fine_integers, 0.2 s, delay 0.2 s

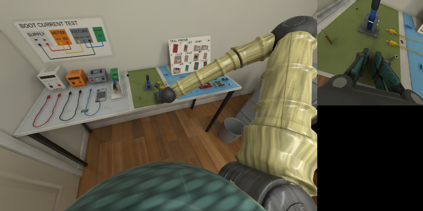R 697 -203 834, 75 2 -66, 3 -100 0, 19. Base. Camera 126 -25 1371, 65 -21 -73, -31 -95 0
69740,-20251,83410,-28496,-457,-12881,1899,0,0,0

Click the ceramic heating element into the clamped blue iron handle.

69720,-20255,83416,-28525,-330,-12898,0,-15,1,-1
